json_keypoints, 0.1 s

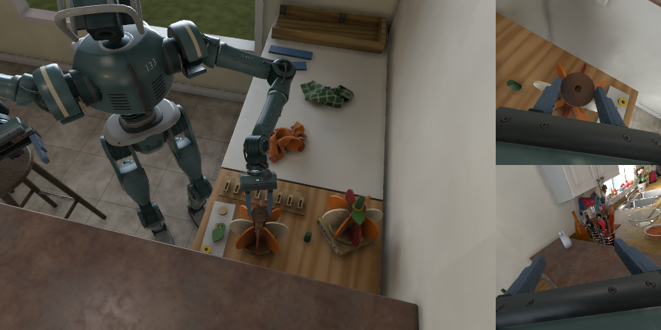R 399 -333 1367, 99 7 -9, 6 -99 -15, 110. L 578 166 994, 63 -32 -71, -45 -89 1, 54. Base. Camera 1001 -129 1967, -50 30 -81, 52 85 0
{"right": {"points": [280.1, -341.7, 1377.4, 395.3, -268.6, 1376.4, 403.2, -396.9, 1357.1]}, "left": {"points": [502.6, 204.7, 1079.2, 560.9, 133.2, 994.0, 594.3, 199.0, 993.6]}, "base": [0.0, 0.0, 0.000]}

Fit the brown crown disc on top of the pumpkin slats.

{"right": {"points": [280.1, -341.5, 1377.5, 395.3, -268.4, 1376.5, 403.2, -396.8, 1357.2]}, "left": {"points": [502.2, 204.6, 1064.1, 562.6, 137.6, 978.8, 591.5, 194.4, 978.4]}, "base": [-0.1, 0.0, 0.000]}
